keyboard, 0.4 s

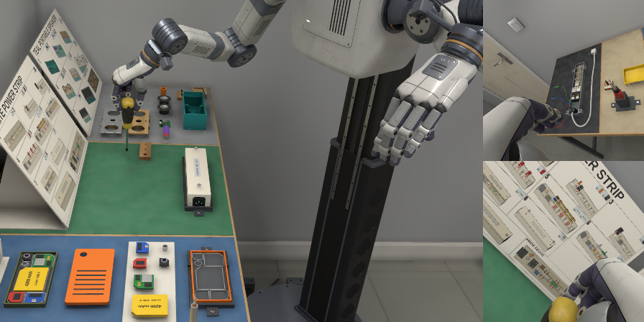R -238 668 1424, -2 100 9, -98 0 -22, 16, tips 16 25 124, 16 68 125, 6 44 67, -10 41 59, -22 40 54. L 284 380 772, 0 100 0, 78 0 62, 96, tips 15 12 123, 21 -106 124, 4 -106 125, -13 -107 122, -28 -104 102. Base. Camera 846, 5 49 87, 100 -10 0

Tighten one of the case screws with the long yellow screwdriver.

R> a3 r1 w13 k1 x14
